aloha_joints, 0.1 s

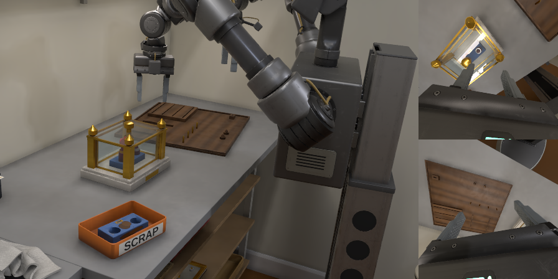R joints 156 41 -119 128 -75 48 143, 366 -285 1083, 0 0 -100, -46 89 0, 110. L joints 134 1 -119 88 -63 44 -68, 515 40 1026, 1 0 -100, -91 -42 -1, 60. Torso joints 604. Base. Camera 40 1338 1423, 21 -91 -35, -96 -25 8
[2.340, 0.013, -2.076, 1.541, -1.104, 0.776, -1.195, 0.55, 2.719, 0.716, -2.081, 2.234, -1.308, 0.835, 2.500, 1.00, 0.604, 0.000, 0.000, 0.000]

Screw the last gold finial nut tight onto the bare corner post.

[2.361, 0.043, -2.052, 1.595, -1.114, 0.779, -1.171, 0.55, 2.719, 0.715, -2.081, 2.233, -1.308, 0.834, 2.500, 1.00, 0.604, 0.000, 0.000, 0.000]
